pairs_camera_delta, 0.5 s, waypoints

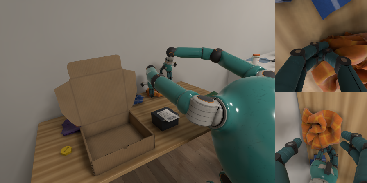R 215 -107 1266, -10 73 67, 47 63 -62, 80, tips 0 -49 146, 12 48 147, -12 48 147. L 114 39 1289, 7 86 51, -4 -51 86, 0, tips 0 -7 140, 12 6 143, -12 7 142. Base. Camera 1362, -9 -92 -39

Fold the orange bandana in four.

R: position x=+0 y=+0 z=+1 thumb thumb_x=+0 thumb_y=+0 thumb_z=+0 index index_x=+0 index_y=+0 index_z=+0 middle middle_x=+0 middle_y=+0 middle_z=+0 | L: position x=-1 y=-16 z=-7 rotation rx=-0.2 ry=+0.1 rz=-0.1 grip=+1 thumb thumb_x=+0 thumb_y=-14 thumb_z=-10 index index_x=+0 index_y=+14 index_z=-8 middle middle_x=+0 middle_y=+13 middle_z=-8
